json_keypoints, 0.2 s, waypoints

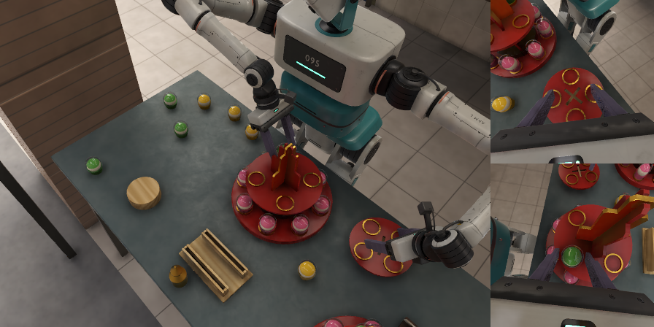R 306 52 913, 2 44 -90, 100 -5 -1, 64. L 311 418 864, -25 -47 -85, -88 47 0, 90. Base. Camera 914 458 1832, -44 -40 -80, -68 73 0
{"right": {"points": [303.7, 0.0, 1021.3, 263.7, 54.7, 913.7, 347.9, 50.3, 913.2]}, "left": {"points": [340.7, 473.6, 966.1, 262.1, 443.4, 864.4, 359.5, 391.6, 864.3]}, "base": [0.0, 0.0, 0.000]}

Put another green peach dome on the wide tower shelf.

{"right": {"points": [304.2, -20.6, 1035.6, 264.8, 33.4, 927.4, 349.0, 29.2, 927.5]}, "left": {"points": [340.8, 473.7, 966.1, 262.1, 443.2, 864.5, 359.7, 391.6, 864.4]}, "base": [-0.6, 0.0, 0.000]}
